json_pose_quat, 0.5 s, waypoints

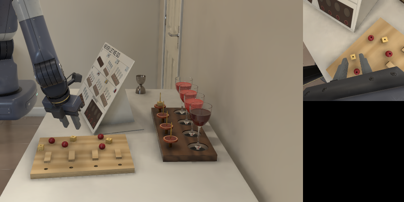R 347 -204 902, 19 45 -87, 92 -39 0, 33. Base. Camera 500 -1331 1348, 9 95 -31, 100 -8 3
{"arm": {"position": [0.347, -0.204, 0.902], "rotation": [0.140, -0.806, -0.534, -0.214], "gripper": 0.033}, "base": [0.000, 0.000, 0.000]}

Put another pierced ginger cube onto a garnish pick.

{"arm": {"position": [0.342, -0.202, 0.885], "rotation": [0.140, -0.812, -0.524, -0.215]}}
